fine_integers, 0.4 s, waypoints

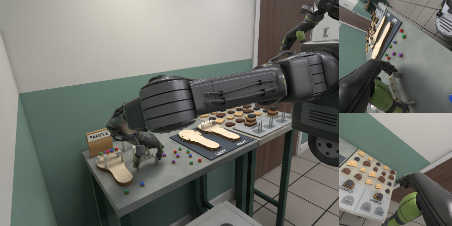R 394 -270 351, 0 0 -100, 100 0 0, 96, tips 15 -12 123, 21 106 124, 4 106 125, -13 107 122, -28 104 102. L 405 480 27, 37 6 -93, -14 99 1, 82, tips 15 3 125, 24 -94 126, 6 -95 125, -10 -40 66, -21 -39 59. Camera -267 688 424, 86 -40 -30, -44 -90 -7
39408,-27003,35068,22211,22213,16,9600,1495,-1203,12307,2111,10564,12424,395,10633,12533,-1255,10668,12163,-2815,10435,10223,40452,48024,2700,-1975,27560,465,8180,1474,273,12457,2374,-9354,12582,616,-9459,12544,-1013,-4032,6613,-2115,-3933,5923

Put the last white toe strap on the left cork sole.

39394,-26998,35074,22216,22220,21,9600,1492,-1200,12307,2112,10562,12425,393,10631,12533,-1256,10666,12164,-2816,10434,10224,40936,47140,4778,-1975,27560,468,6071,1590,-1872,12584,2282,-8597,12685,624,-8437,12544,-1013,-4032,6313,-2115,-3933,5623
